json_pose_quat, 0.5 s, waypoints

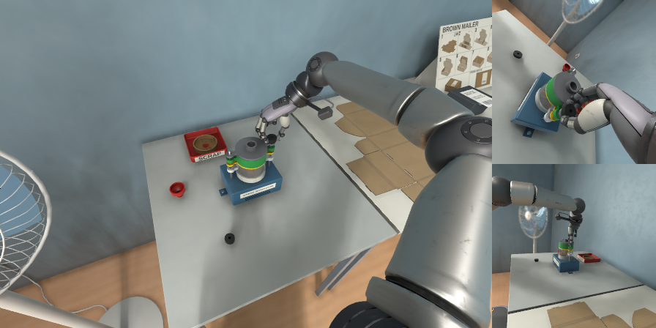R 528 -274 173, -1 -2 -100, 36 93 -2, 19, tips 12 24 104, 20 55 106, 5 56 105, -8 34 50. Base. Head -22 48. Camera 123 -31 581, 62 -26 -74, -38 -92 0
{"arm": {"position": [0.528, -0.274, 0.173], "rotation": [0.002, -0.182, -0.983, 0.010], "gripper": 0.019, "thumb": [0.012, 0.024, 0.104], "index": [0.020, 0.055, 0.106], "middle": [0.005, 0.056, 0.105], "ring": [-0.008, 0.034, 0.050]}, "base": [0.000, 0.000, 0.000], "head": [-0.390, 0.832]}

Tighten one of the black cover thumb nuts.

{"arm": {"position": [0.529, -0.273, 0.172], "rotation": [0.000, -0.607, -0.795, -0.001], "gripper": 0.004, "thumb": [0.014, 0.042, 0.098], "index": [0.018, 0.044, 0.102], "middle": [0.005, 0.046, 0.101], "ring": [-0.008, 0.035, 0.048]}, "base": [0.000, 0.000, -0.001], "head": [-0.388, 0.832]}
